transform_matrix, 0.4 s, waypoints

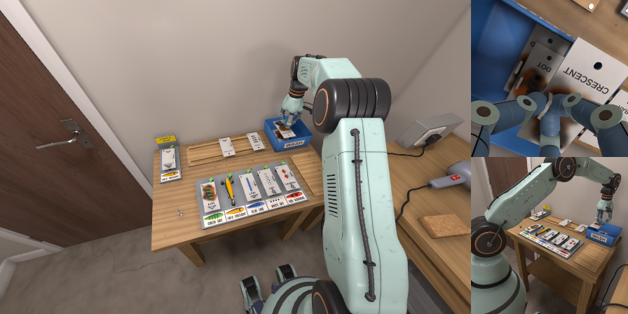R 585 -214 105, -1 -1 -100, 2 100 -1, 1, tips 0 -11 146, 6 4 146, -6 4 145. Base. Head -16 50. Camera 49 189 621, 62 -18 -77, -28 -96 0
matrix: -1.000 0.021 -0.008 0.585 0.022 1.000 -0.011 -0.214 0.008 -0.011 -1.000 0.105; gripper: 0.001; thumb: 0.000 -0.011 0.146; index: 0.006 0.004 0.146; middle: -0.006 0.004 0.145
base: 0.000 0.000 0.000
head: -0.279 0.872

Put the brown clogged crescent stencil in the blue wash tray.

matrix: -0.999 0.032 -0.004 0.601 0.032 0.999 -0.020 -0.237 0.003 -0.020 -1.000 0.104; gripper: 0.000; thumb: 0.000 0.001 0.139; index: -0.009 -0.005 0.135; middle: 0.009 -0.005 0.135
head: -0.281 0.870
